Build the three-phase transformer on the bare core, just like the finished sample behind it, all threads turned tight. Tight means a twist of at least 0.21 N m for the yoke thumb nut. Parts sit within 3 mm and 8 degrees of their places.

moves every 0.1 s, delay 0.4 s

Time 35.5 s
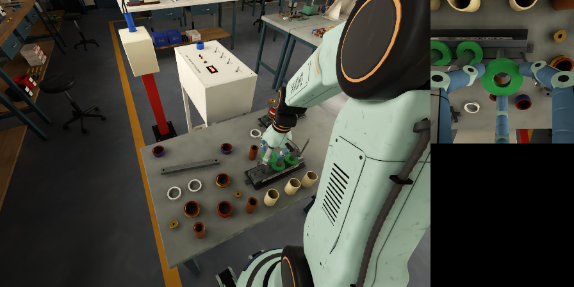C549 R551633354500600500400500509052t500466646i530517646m470517646e543510293

R500517500
R500520501
R500527500
R500533500
R500534500
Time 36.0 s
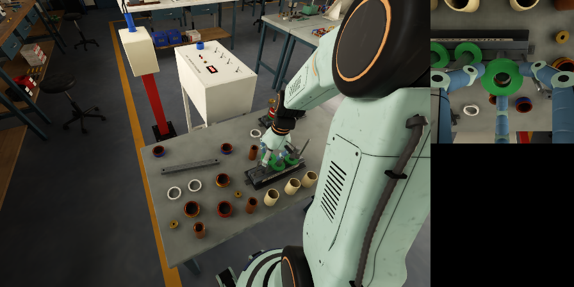C549 R551638354500600500400500509052t500466646i530517646m470517646e543512296

R501531500501501500500
R501523500
R500515500
R500507500
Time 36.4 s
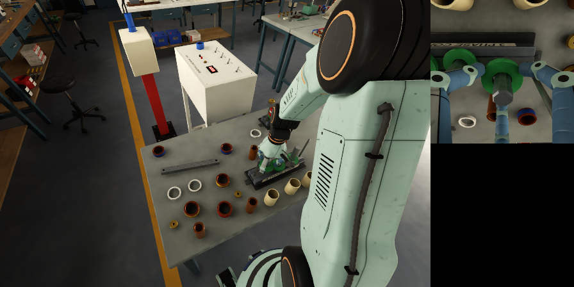C549 R551651354500600499400500509052t500466646i530517646m470517646e544518306

hold
hold
R500500500t500508497i489493496m511493496
Rt500503499i496498499m504498499
